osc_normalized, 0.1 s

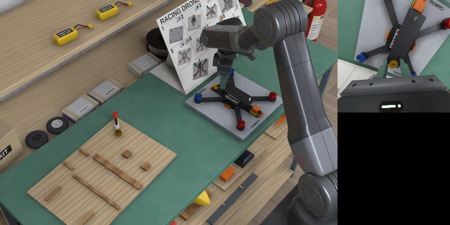R 594 -253 930, -1 0 -100, -50 87 1, 33. Base. Camera -73 733 2004, 47 -50 -73, -72 -70 1

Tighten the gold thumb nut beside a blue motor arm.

[0.001, 0.001, -0.002, -0.001, -0.001, 0.335, 0.40, 0.000, 0.000, 0.000]
